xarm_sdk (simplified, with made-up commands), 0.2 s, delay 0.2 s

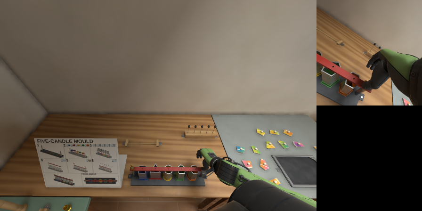R 311 -349 922, 8 4 -100, 93 -35 6, 48, tips 13 11 125, 24 74 125, 6 74 126, -10 40 66. Base. Camera 126 -31 1613, 67 -27 -69, -37 -93 0
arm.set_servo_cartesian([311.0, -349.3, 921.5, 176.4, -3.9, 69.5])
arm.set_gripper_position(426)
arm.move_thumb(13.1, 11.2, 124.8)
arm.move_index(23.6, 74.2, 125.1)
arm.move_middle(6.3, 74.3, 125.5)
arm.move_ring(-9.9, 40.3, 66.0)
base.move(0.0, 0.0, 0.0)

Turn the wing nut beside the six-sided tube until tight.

arm.set_servo_cartesian([320.5, -373.0, 921.0, 175.9, -0.6, 69.1])
arm.set_gripper_position(336)
arm.move_thumb(18.0, 21.8, 124.4)
arm.move_index(23.5, 74.3, 125.0)
arm.move_ring(-9.9, 40.8, 65.8)
base.move(0.1, 0.0, 0.0)
